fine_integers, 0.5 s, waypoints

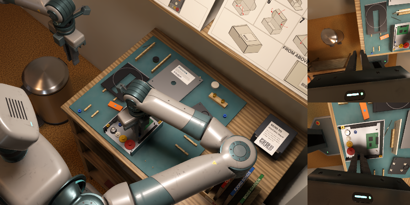R 422 -84 73, 0 0 -100, 97 -26 0, 11. L 437 250 186, 0 0 -100, 1 -100 0, 17. Base. Camera -27 -510 1331, 40 32 -86, 67 -74 3
42238,-8431,7322,24904,19092,44,1101,43686,24986,18585,31415,83,32,1700,0,0,0

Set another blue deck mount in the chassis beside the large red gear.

41777,-8318,5438,24940,19227,-27,17,43747,24921,18579,31419,83,33,1700,0,3,1
